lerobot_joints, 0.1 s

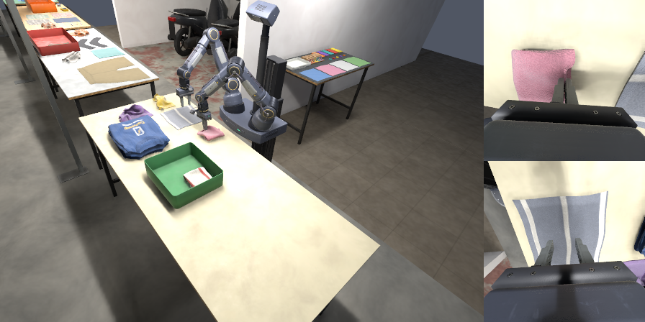R joints 18 13 11 116 -28 52 -81, 377 -297 125, 0 0 -100, 100 0 0, 43. L joints -49 56 -4 96 -21 50 62, 360 -81 38, 0 15 -99, 0 -99 -15, 3. Torso joints 487. Base. Camera 1208 1197 1045, -53 -55 -64, -76 64 8
{"right_j1.pos": 18.4, "right_j2.pos": 12.7, "right_j3.pos": 10.5, "right_j4.pos": 115.7, "right_j5.pos": -28.5, "right_j6.pos": 52.3, "right_j7.pos": -80.5, "right_grip.pos": 39, "left_j1.pos": -48.6, "left_j2.pos": 56.1, "left_j3.pos": -4.4, "left_j4.pos": 96.3, "left_j5.pos": -20.9, "left_j6.pos": 50.4, "left_j7.pos": 61.8, "left_grip.pos": 3, "t1.pos": 486.7, "forward.pos": 0.0, "left.pos": 0.0, "turn_left.pos": 0.0}

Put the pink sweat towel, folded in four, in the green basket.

{"right_j1.pos": 18.4, "right_j2.pos": 12.7, "right_j3.pos": 10.5, "right_j4.pos": 115.7, "right_j5.pos": -28.5, "right_j6.pos": 52.2, "right_j7.pos": -80.5, "right_grip.pos": 39, "left_j1.pos": -49.4, "left_j2.pos": 57.6, "left_j3.pos": -4.7, "left_j4.pos": 94.9, "left_j5.pos": -21.0, "left_j6.pos": 51.8, "left_j7.pos": 62.4, "left_grip.pos": 0, "t1.pos": 486.7, "forward.pos": 0.0, "left.pos": 0.2, "turn_left.pos": 0.0}
